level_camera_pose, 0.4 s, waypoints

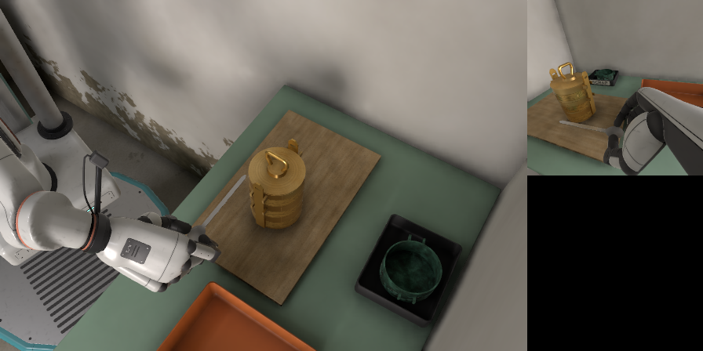R -145 843 404, 34 80 49, 82 0 -57, 9, tips 24 44 154, 25 86 157, 9 62 93, -14 59 83, -30 58 75. Base. Camera 908, -2 84 54, 100 3 0
R464711351534580549582500443009t500500500i500500500m500500500r500500500l500500500 B500500500

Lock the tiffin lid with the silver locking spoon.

R462699342533581548583499444000t501509497i502491497m500500499r499502498l500500499
